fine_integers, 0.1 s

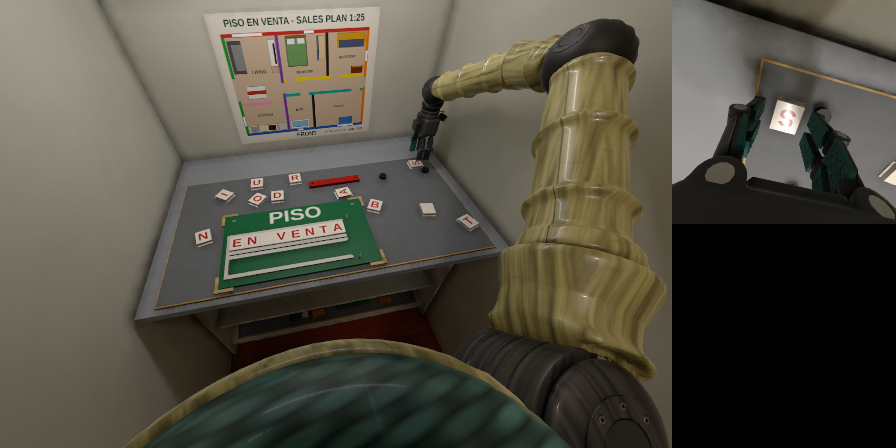R 803 -719 70, -1 0 -100, -97 26 1, 57. Head -25 48. Camera 122 -35 648, 61 -28 -74, -42 -91 0
80331,-71903,6999,19064,-24881,-81,5672,-4361,8386

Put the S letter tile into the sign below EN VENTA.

80254,-71790,6800,19076,-24899,-28,5671,-4355,8383
